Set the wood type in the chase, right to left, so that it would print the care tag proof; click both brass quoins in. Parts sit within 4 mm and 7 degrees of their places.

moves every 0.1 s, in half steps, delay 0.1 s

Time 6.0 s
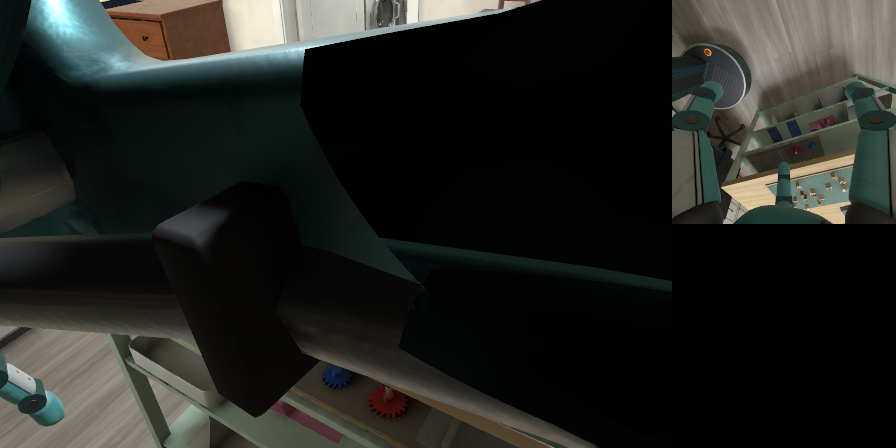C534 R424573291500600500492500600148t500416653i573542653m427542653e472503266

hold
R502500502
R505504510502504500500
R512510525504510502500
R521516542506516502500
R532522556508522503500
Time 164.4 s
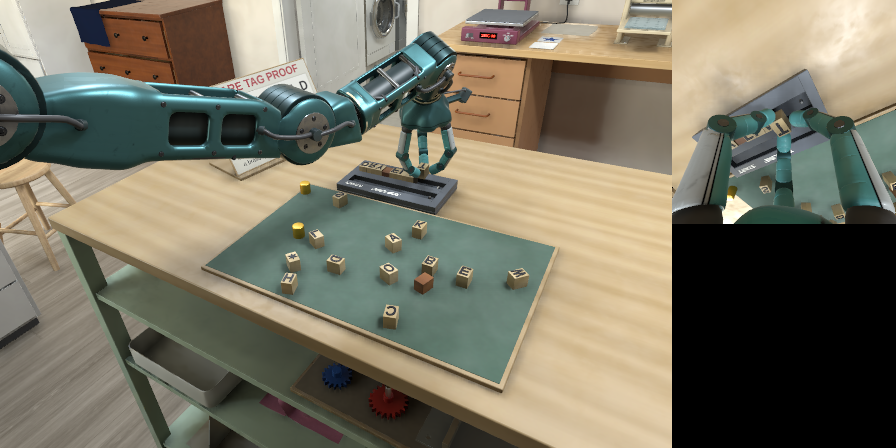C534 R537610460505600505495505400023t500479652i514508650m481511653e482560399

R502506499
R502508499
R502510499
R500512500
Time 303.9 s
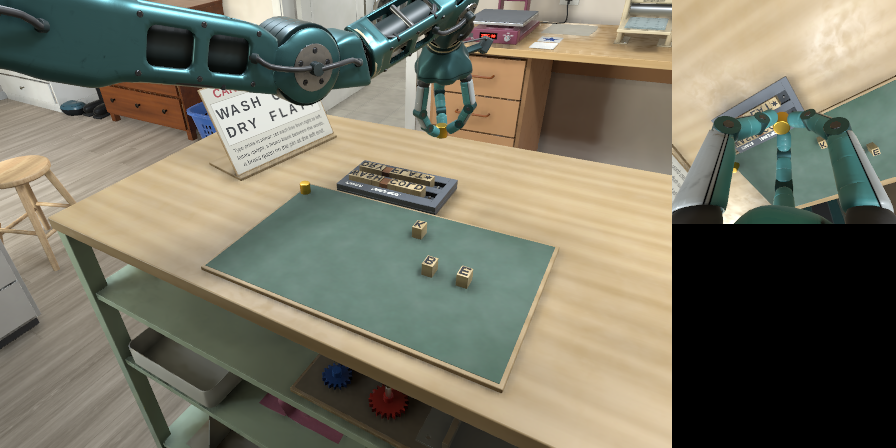C534 R544587456509599508496509400017t500482653i512507651m484509652e484539396

hold
hold
hold
R500502500
R500510500e500510500
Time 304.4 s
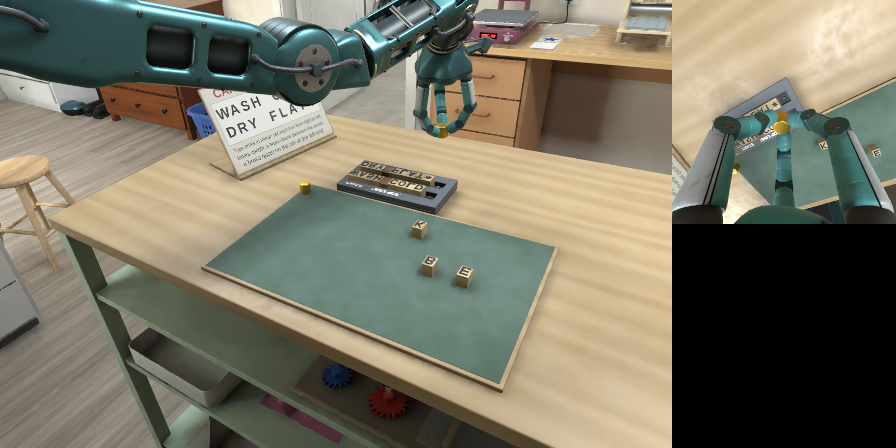C534 R544587456509599508496509400017t500482653i512507651m484509652e484539396

R499524498e500526500
R499538498e500538500
R500550500e500540500
R500544500e500538500
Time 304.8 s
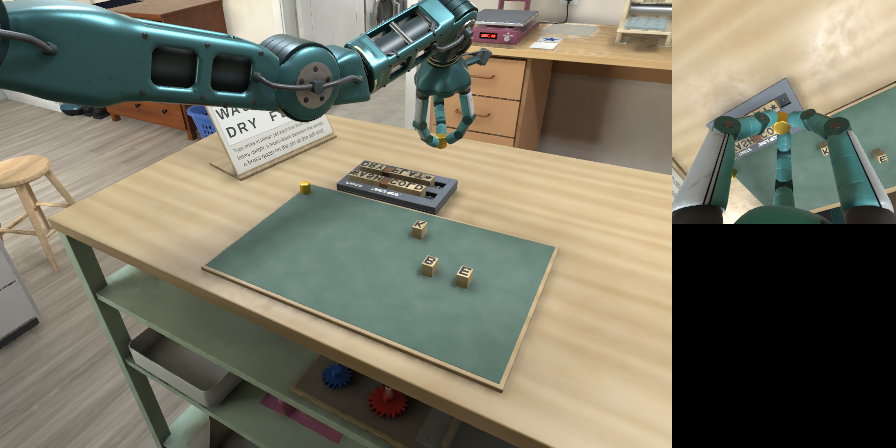C534 R544594456509599508496509400017t500482653i512507651m484509652e484544395

R500536500e500536500
R500534500e501536502
R500536500e501538502
R500538500e501540502
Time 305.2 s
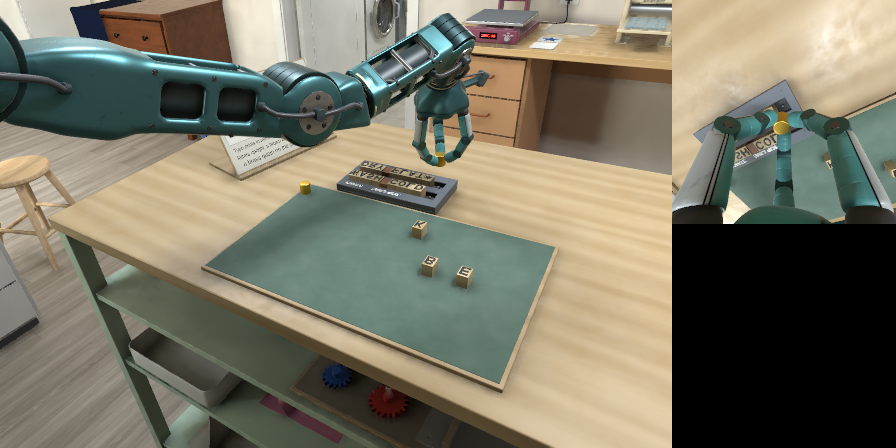C534 R544603456509599508496509400017t500482653i512507651m484509652e484552395

R500540500e500540500
R500532500e500538500
R500516500e501530502
Rm506495497
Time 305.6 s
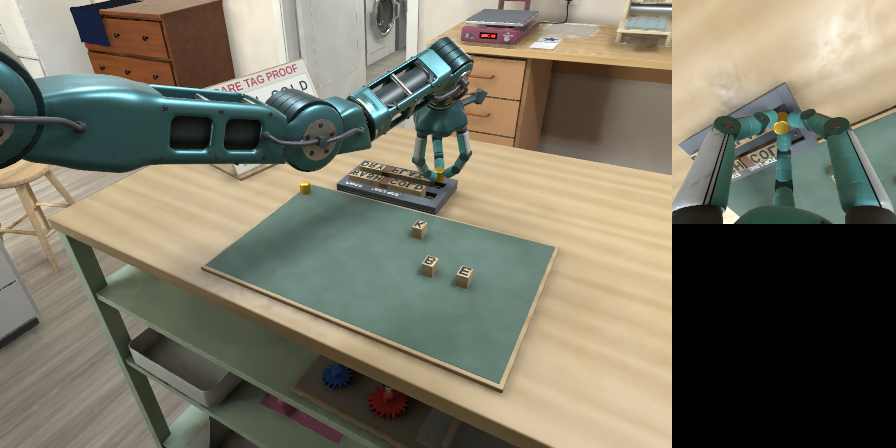C534 R544611456509599508496509400017t500482653i512507651m484509652e484561395

Rm506495497
Rm506495497
R497502499m506495497
Rm506495497
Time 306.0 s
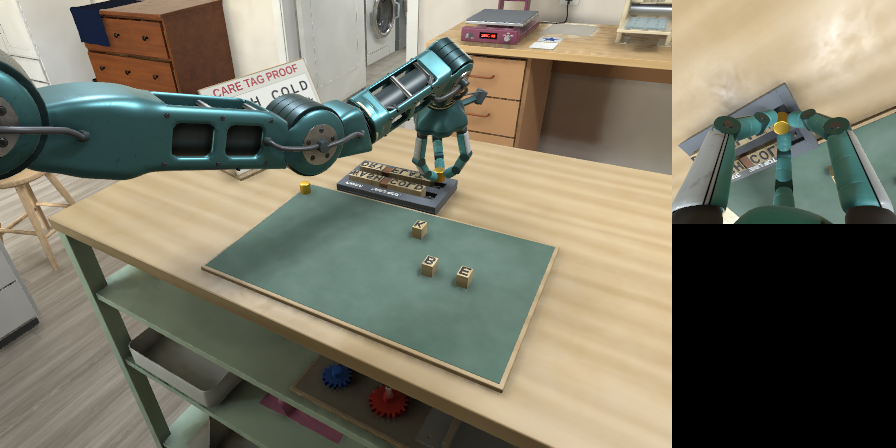C534 R544610456509599509496509400017t500482653i512507651m484509652e484563396

R500502500m506495497
R501504502498500501500m506495497
R501506502m506495497
R500508500m506495497
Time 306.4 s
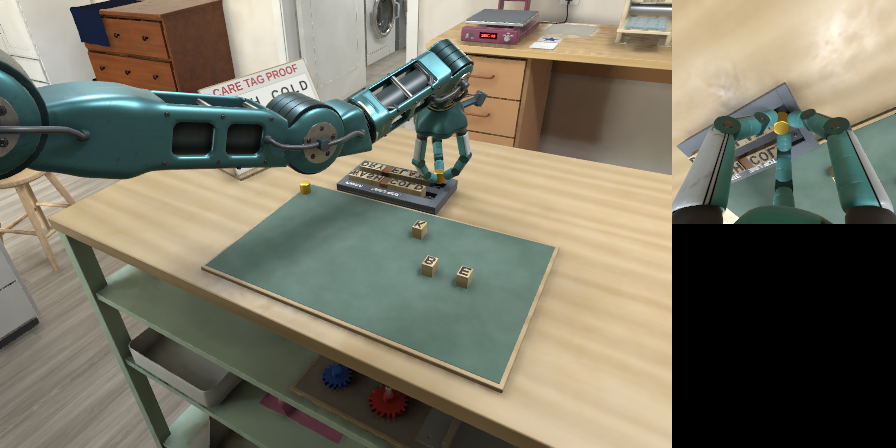C534 R544611456508599508496508400017t500482653i512507651m484509652e484562396

R500510500i498499499m506495497
R500510500m506495497
R500510500m506495497
R500510500m506495497
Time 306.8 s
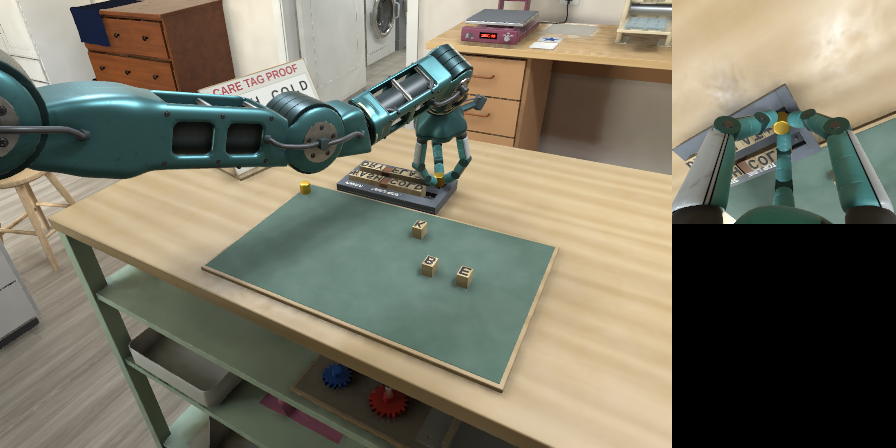C534 R544613456509599508496508400017t500482653i512507651m484509652e484562396

R500506500m506495497
Rm506495497
Rm506495497
Rm506495497
Rm506495497
Rt500502499i499500500m503498499
Rt500499500i501500500m499500500
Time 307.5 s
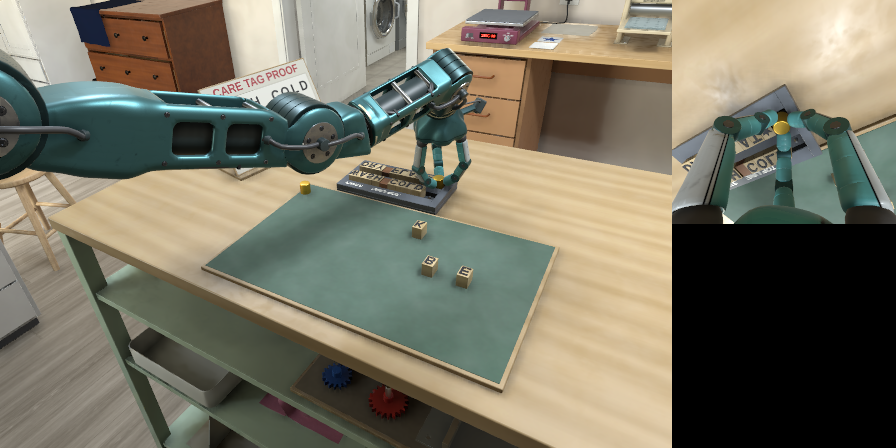C534 R544614456509599508496508400017t500482653i512507651m484509652e484562396

hold
Rt500499500i502501500m498501500
Rt500498500i502501500m498501500
Rt500497500i503502500m497502500
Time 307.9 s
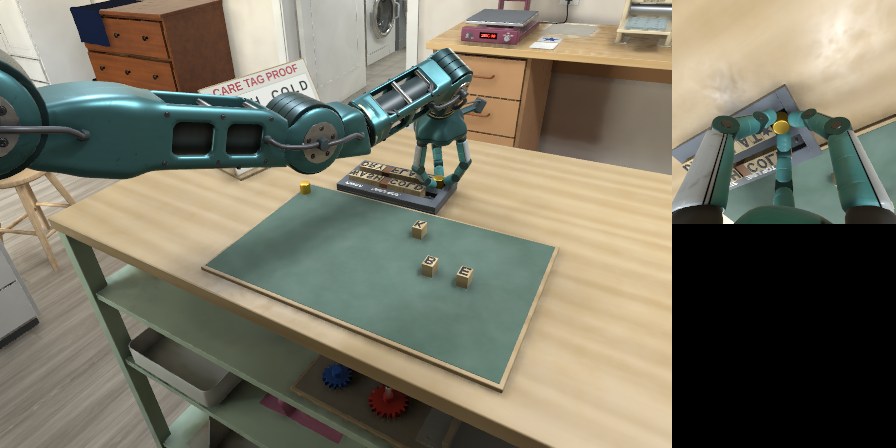C534 R544614456509599508496508400020t500480653i513508651m483510653e484562396

Rm496502500
hold
Rm496502501
Rm496502501
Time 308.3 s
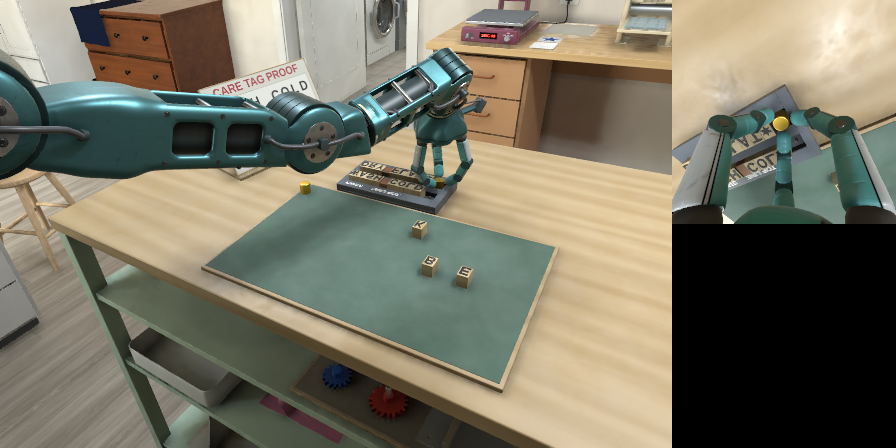C534 R544614456509599508496508400025t500478653i516509651m481511652e484562396

R498498501
R497492499m495503501
R499482498
R500474500m498501501
R491476501498498501500t500498500i503502501m501499500
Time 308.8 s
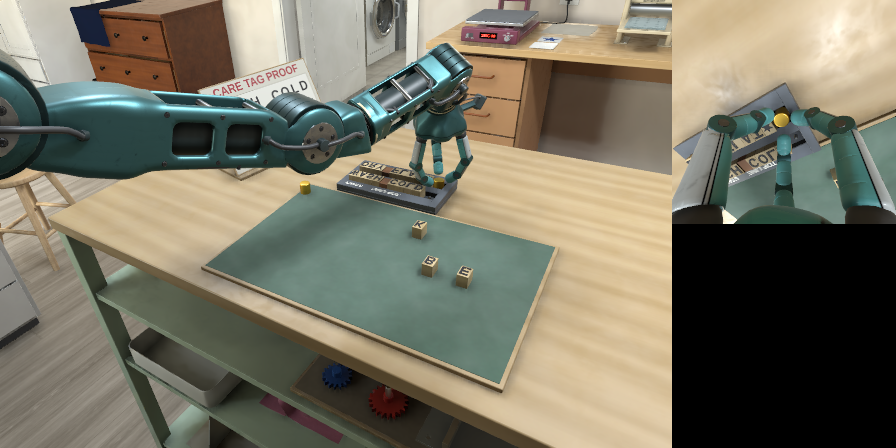C534 R544612456509599508496508400029t500478653i516509651m477513652e484562396

R475488502498496504500i504502501
R446496509497490507500i504502501
R416496521495486508500
R391498527493484507500
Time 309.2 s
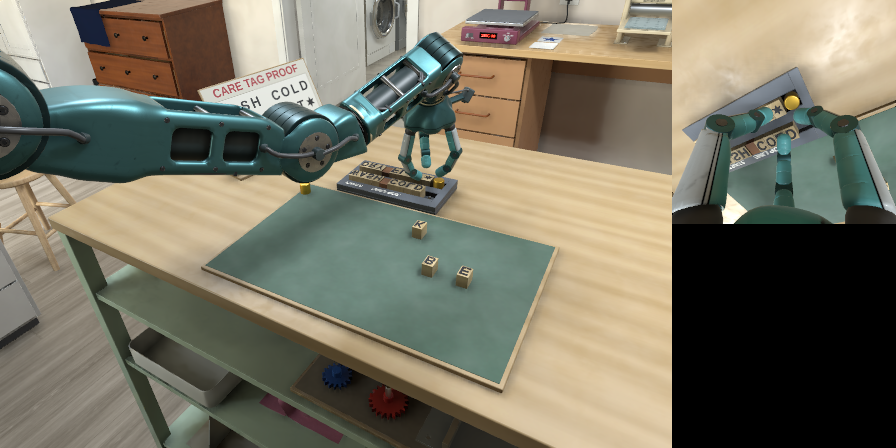C534 R536609457505600506501506400032t500476653i520511652m478513653e482565396

R378498524492482505500
R372500518492482505500
R369502515493484504500
R369504511495484503500
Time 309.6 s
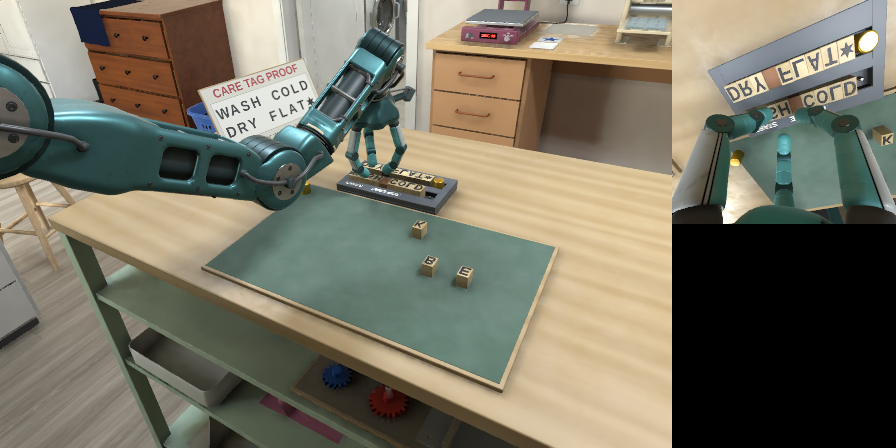C534 R509609462501600502513501401032t500476653i520512652m478513653e471578400

R372506504495484503500
R390506502497488502500
R417506504499492503500
R446504504501496502500
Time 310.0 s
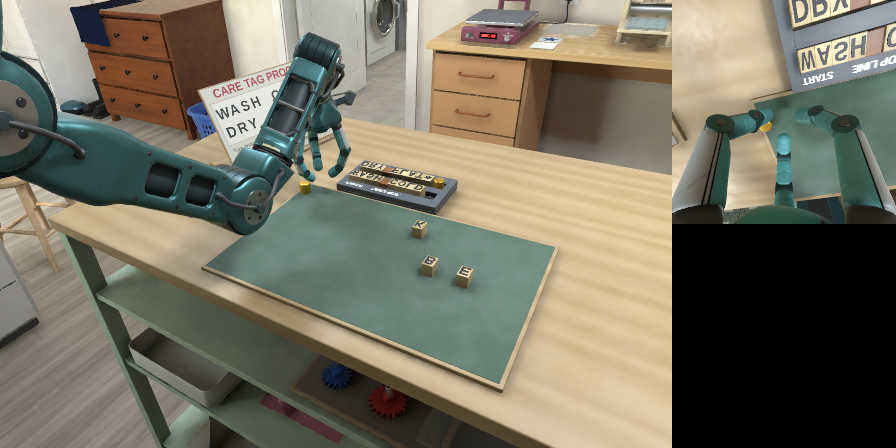C534 R484610463501600500523499403032t500476653i520512652m478513653e457589402

R472504504
R488506503
R497504502
hold
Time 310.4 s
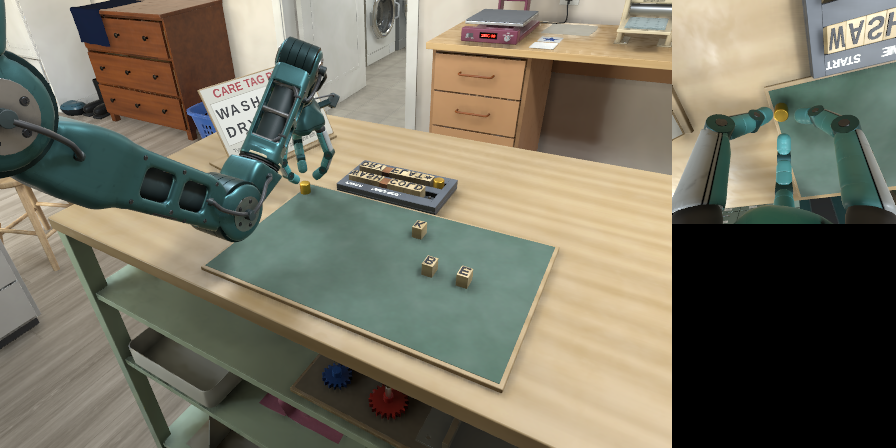C534 R478611464500600500524500403032t500476653i520512652m478513653e453591402

hold
R500500500
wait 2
R502510499500498500500
R503520501
R503524501
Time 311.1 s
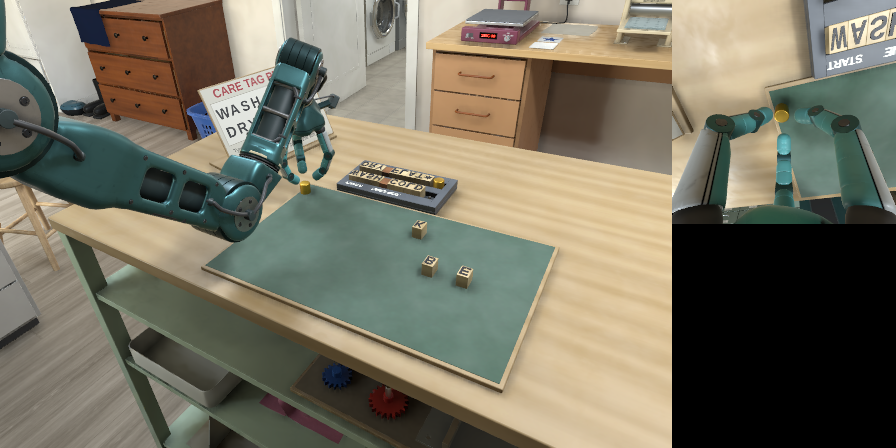C534 R478612464500600500525500403032t500476653i520512652m478513653e453592401

R502522499
R501518497
R500512500t500504500i499499501m503499500
R500506500t500506500i497498501m507496500
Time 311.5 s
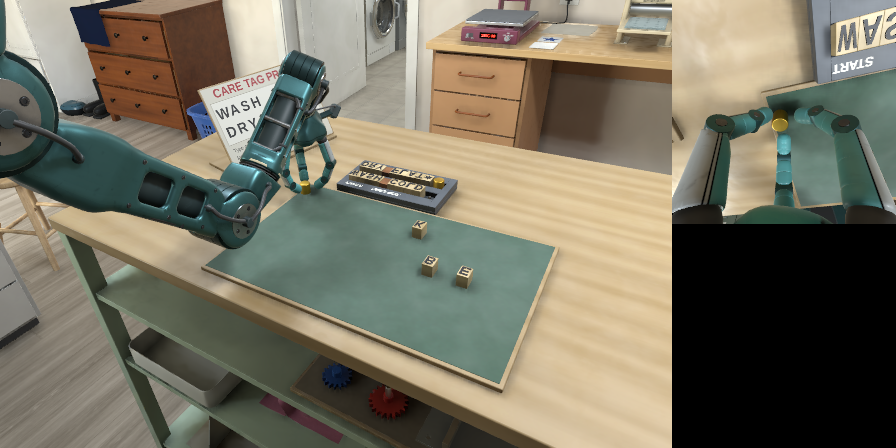C534 R478616463500600500525500403032t500476653i520512652m478513653e452594400

Rt500506499i496498500m504497500
R500500500t500501500i495497500m505497500
Ri495497500m501500500
Rt500504499i496498498m505497498
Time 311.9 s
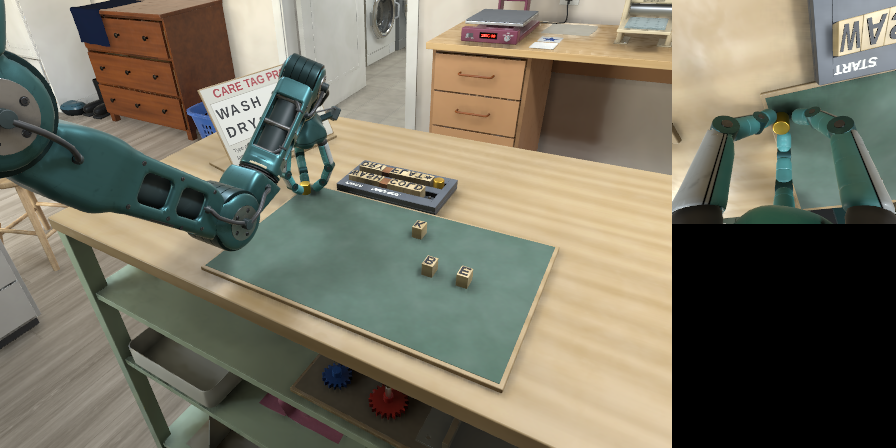C534 R478617464500600500525500403023t500481653i517510653m483510653e452594399

R500498500t500505498
R500490500t500506498i498499498m505497498
R500480500
R500468500m505497498
